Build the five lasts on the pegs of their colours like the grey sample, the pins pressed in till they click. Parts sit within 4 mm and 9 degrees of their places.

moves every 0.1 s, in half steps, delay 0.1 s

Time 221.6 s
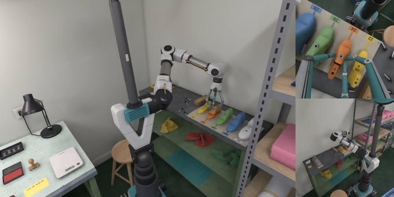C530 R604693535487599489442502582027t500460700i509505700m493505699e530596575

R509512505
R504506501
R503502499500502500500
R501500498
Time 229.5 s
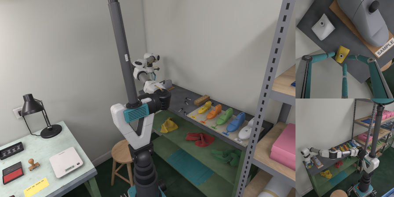C530 R493702670501600502439502421042t500455700i516509699m484509699e470622578

R500510496
hold
hold
hold
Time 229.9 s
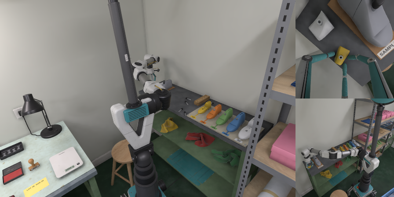C530 R493704670501600502439502421042t500455700i516509699m484509699e470623578

Rt500507500i497498501m503499501
hold
Rt500507500i497498501m503498501
Rt500504500i495498500m504497500
Rt500504500i495497499m505497500
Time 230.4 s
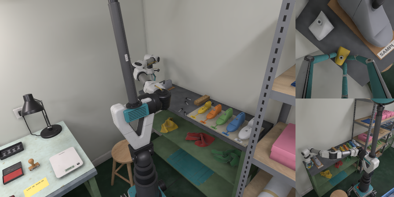C530 R493704670501600502439502421030t500462700i511507701m488507700e470623578

Rt500505499i494496498m505497499
Rt500507499i494495498m506497499
Ri494494497m506496498
Rt500508499i495493498m506495497
Ri496491498m505494498
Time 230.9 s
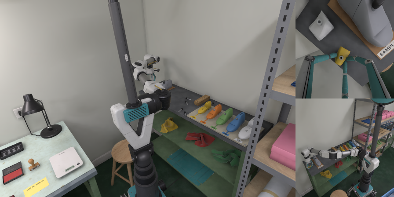C530 R493703670501600502439502421024t500463700i508506700m493505700e470623578

Rm504494498
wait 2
R499490497
R499482497
R499464497
R500448496
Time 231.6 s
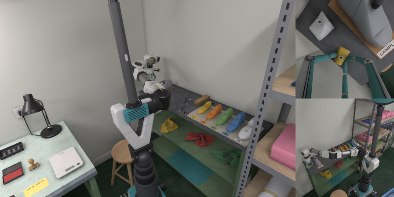C530 R493702670501600502439502421024t500463700i508505700m494505700e470622578

R500428494
R504416489500502500500
R513412477500508500500
R527414463500514500500e500452483
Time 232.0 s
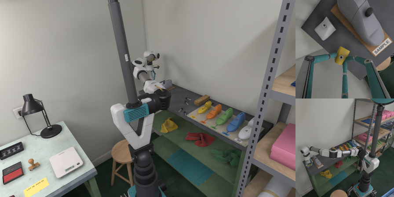C530 R493692669501600502439502421024t500463700i508505700m494505700e471616576

R542424441498524499500e488450476
R557434423498532499500e477450470
R573444404498540499500
R584454391500546500500
